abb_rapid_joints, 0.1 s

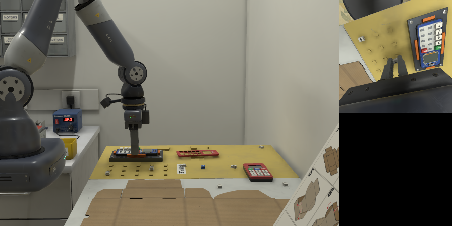R joints -22 33 114 -1 33 21, 373 123 53, 1 0 -100, -2 100 0, 13. Torso joints 517. Base. Camera 467 -1240 393, 1 99 -17, 100 -1 -1
MoveAbsJ [-21.6,33.0,113.6,-0.6,32.6,21.2], vmax, fine, tool0;
g_MoveTo 13.3;
Set_torso [516.7];
Set_base [0.0,0.0,0.0];

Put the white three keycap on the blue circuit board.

MoveAbsJ [-29.8,33.8,110.5,-0.1,35.4,29.8], vmax, fine, tool0;
g_MoveTo 9.5;
Set_base [0.2,0.1,0.0];
